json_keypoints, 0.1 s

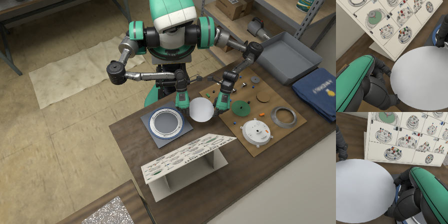R 518 67 869, 3 24 -97, 99 -14 0, 23, tips 13 21 125, 15 75 126, 6 43 72, -10 40 65, -21 39 58. L 536 205 872, -3 -24 -97, -99 13 0, 23, tips 13 -21 124, 14 -74 125, 6 -44 69, -10 -41 61, -21 -40 55. Base. Camera 1096 -56 1870, -50 0 -87, 6 100 -3
{"right": {"points": [514.3, 38.1, 985.8, 497.1, 69.9, 869.4, 539.7, 64.0, 869.4], "thumb": [13.4, 20.8, 124.6], "index": [14.6, 74.6, 125.8], "middle": [6.1, 43.2, 72.4], "ring": [-9.7, 40.4, 64.5], "little": [-21.4, 39.2, 58.1]}, "left": {"points": [539.9, 233.6, 988.3, 515.1, 207.6, 871.9, 557.6, 202.0, 871.9], "thumb": [13.4, -20.7, 124.2], "index": [14.2, -73.6, 124.9], "middle": [6.2, -43.6, 68.8], "ring": [-9.6, -41.0, 60.9], "little": [-21.3, -40.0, 54.9]}, "base": [0.0, 0.0, 0.000]}

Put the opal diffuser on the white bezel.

{"right": {"points": [513.5, 39.0, 986.1, 496.1, 70.7, 869.6, 539.0, 64.8, 869.7], "thumb": [15.4, 17.8, 124.5], "index": [15.6, 75.6, 125.8], "middle": [6.1, 43.4, 72.7], "ring": [-9.8, 40.4, 64.6], "little": [-21.2, 39.4, 57.7]}, "left": {"points": [539.1, 231.3, 988.5, 513.6, 205.5, 872.0, 557.5, 199.5, 872.1], "thumb": [14.8, -20.1, 124.4], "index": [15.3, -73.8, 125.2], "middle": [6.2, -43.6, 70.8], "ring": [-9.6, -40.5, 62.2], "little": [-21.2, -39.4, 55.6]}, "base": [8.9, -39.4, -0.105]}
